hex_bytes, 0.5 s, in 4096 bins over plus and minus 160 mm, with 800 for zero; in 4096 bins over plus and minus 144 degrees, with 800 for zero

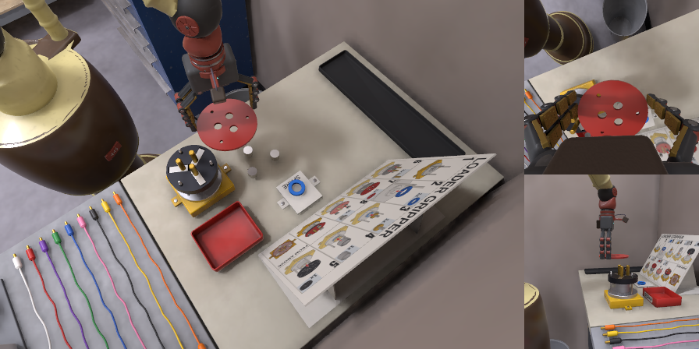R -122 617 432, -1 100 -1, 95 1 31, 131. Base. Camera 784, -5 91 41, 100 5 0

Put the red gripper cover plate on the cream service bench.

A34D119D0802801753136800800800
